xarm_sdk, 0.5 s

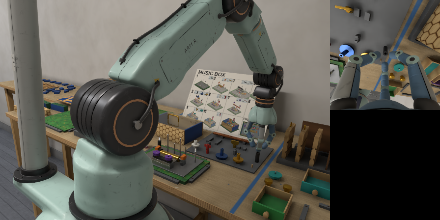R 575 -84 72, -1 0 -100, -16 -99 0, 23, tips 0 -20 147, 17 10 147, -17 9 147. Base. Camera -289 -337 466, 75 59 -30, 62 -78 1
arm.set_servo_cartesian([575.4, -84.3, 72.1, -180.0, 0.3, -9.0])
arm.set_gripper_position(139)
arm.move_thumb(0.0, -20.0, 146.9)
arm.move_index(16.8, 10.1, 147.0)
arm.move_middle(-16.8, 9.4, 146.8)
base.move(0.0, 0.0, 0.0)

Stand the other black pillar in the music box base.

arm.set_servo_cartesian([575.8, -85.3, 41.5, -180.3, -0.1, -8.5])
arm.set_gripper_position(140)
arm.move_thumb(0.0, -20.2, 146.9)
arm.move_index(16.9, 10.3, 146.9)
arm.move_middle(-16.9, 9.8, 146.9)
base.move(0.0, 0.1, 0.0)
